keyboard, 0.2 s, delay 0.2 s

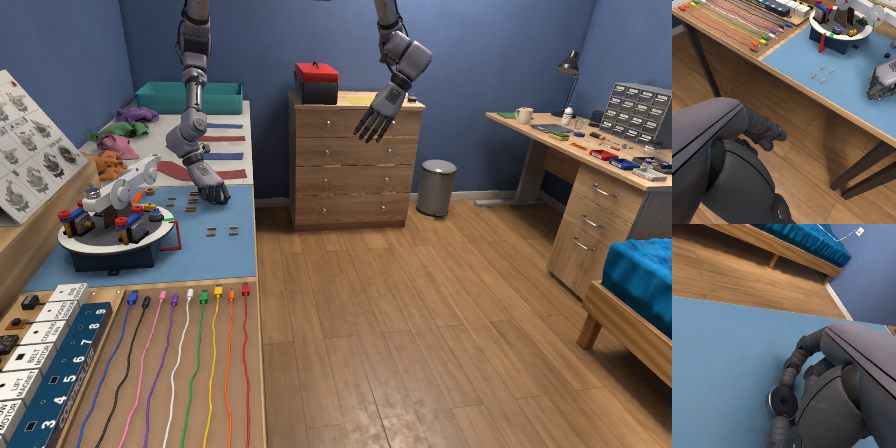R -356 572 1190, 0 100 0, 83 0 -56, 15, tips 15 25 107, 23 66 109, 5 44 69, -11 40 61, -27 37 56. L 106 300 1231, -36 81 46, 39 -32 86, 96, tips 15 12 123, 26 -105 124, 5 -106 125, -16 -106 122, -40 -102 103. Base. Camera 568, 2 46 89, 100 -5 0

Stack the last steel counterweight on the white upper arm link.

R> r11 x3
